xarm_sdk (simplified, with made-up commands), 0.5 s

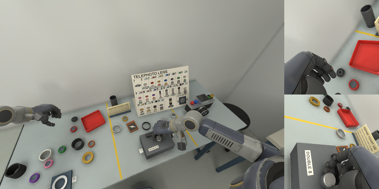R 373 -129 92, 0 0 -100, 40 92 0, 5, tips 1 33 124, 29 60 125, 7 45 69, -10 42 62, -22 41 56. L 482 397 192, 1 0 -100, -99 17 -1, 31, tips 15 -24 124, 21 -69 125, 4 -70 125, -12 -70 122, -28 -72 110. Base. Camera 114 -8 702, 70 -8 -71, -11 -99 0
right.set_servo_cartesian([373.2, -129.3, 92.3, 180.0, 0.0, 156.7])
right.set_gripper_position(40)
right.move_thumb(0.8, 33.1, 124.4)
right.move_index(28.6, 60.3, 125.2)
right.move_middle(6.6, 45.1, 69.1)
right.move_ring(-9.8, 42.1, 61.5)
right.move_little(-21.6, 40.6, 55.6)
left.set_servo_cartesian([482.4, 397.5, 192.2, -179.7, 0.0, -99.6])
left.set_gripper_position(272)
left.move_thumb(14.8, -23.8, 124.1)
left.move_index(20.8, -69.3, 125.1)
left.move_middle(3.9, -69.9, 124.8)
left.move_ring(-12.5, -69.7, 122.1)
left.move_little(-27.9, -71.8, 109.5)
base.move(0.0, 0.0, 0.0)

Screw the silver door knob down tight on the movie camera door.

right.set_servo_cartesian([373.0, -129.2, 92.1, 180.0, 0.0, 156.6])
right.set_gripper_position(0)
right.move_thumb(18.1, 42.8, 120.7)
right.move_index(18.8, 51.4, 121.3)
right.move_middle(6.6, 45.0, 68.3)
right.move_ring(-9.8, 42.1, 61.7)
right.move_little(-21.0, 40.7, 54.9)
left.set_gripper_position(274)
left.move_thumb(14.8, -23.2, 124.5)
left.move_index(20.6, -70.0, 125.1)
left.move_middle(3.9, -70.6, 124.9)
left.move_ring(-12.4, -69.5, 122.2)
left.move_little(-27.9, -71.9, 109.5)
